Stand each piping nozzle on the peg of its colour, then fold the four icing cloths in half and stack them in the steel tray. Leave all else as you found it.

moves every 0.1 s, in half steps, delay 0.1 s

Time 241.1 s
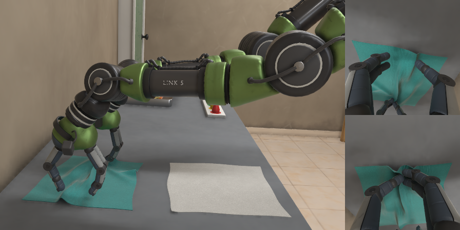C516 R456592466501600500599499490000t500495642i512508645m488507644e558517477 L452587417501600500400501500053t500535645i512466646m488466646e551513395

L502504500
L502514500500500498500
L502522500
L502526500
L502524500
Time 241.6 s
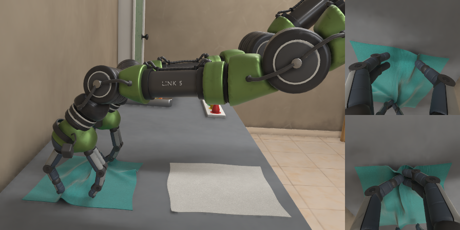C516 R456592466501600500599499490000t500495642i512508645m488507644e558517477 L452588417502600500400502500053t500535645i512466646m488466646e550511395

L504522500
L504518500
L506516500t500500501
L506512500
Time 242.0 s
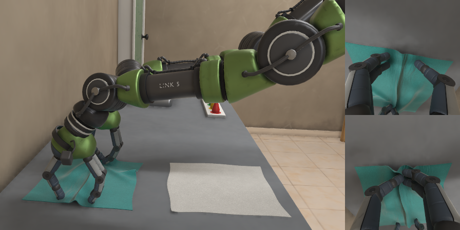C516 R456592466501600500599499490000t500495642i512508645m488506644e558517477 L451592417502600500400502500051t500534645i512465646m488466646e548509396

L508510500t500502501
L508508500
Lt500503501i500502500
R502502500 L508506500m500501500
